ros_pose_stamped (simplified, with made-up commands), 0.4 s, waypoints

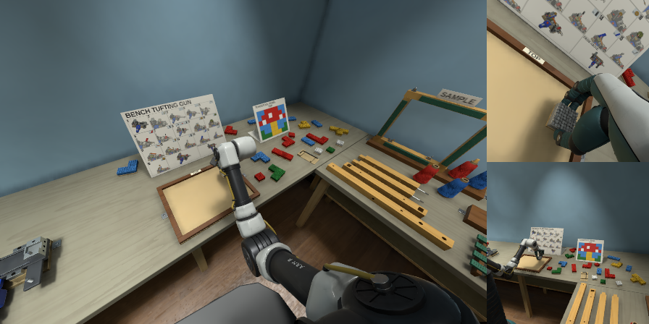R 598 -204 67, 0 0 -100, 98 17 0, 34, tips 15 22 124, 23 71 125, 6 71 125, -10 42 56, -22 42 51. Base. Head -26 38. Camera 124 -40 600, 64 -34 -69, -43 -90 5
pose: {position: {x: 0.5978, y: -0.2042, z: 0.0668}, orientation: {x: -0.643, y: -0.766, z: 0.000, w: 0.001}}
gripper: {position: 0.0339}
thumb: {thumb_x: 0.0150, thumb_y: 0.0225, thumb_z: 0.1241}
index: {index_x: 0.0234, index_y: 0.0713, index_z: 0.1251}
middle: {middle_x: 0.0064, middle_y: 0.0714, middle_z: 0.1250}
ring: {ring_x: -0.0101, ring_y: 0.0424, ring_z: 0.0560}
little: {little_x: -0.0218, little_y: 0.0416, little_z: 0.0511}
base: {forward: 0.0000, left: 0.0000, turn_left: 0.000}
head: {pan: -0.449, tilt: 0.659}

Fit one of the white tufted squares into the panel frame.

pose: {position: {x: 0.5958, y: -0.2066, z: 0.0587}, orientation: {x: -0.643, y: -0.766, z: 0.000, w: 0.001}}
gripper: {position: 0.0192}
thumb: {thumb_x: 0.0159, thumb_y: 0.0377, thumb_z: 0.1205}
index: {index_x: 0.0226, index_y: 0.0636, index_z: 0.1237}
middle: {middle_x: 0.0061, middle_y: 0.0634, middle_z: 0.1224}
ring: {ring_x: -0.0102, ring_y: 0.0427, ring_z: 0.0556}
little: {little_x: -0.0211, little_y: 0.0407, little_z: 0.0520}
base: {forward: 0.0002, left: 0.0002, turn_left: 0.000}
head: {pan: -0.446, tilt: 0.654}
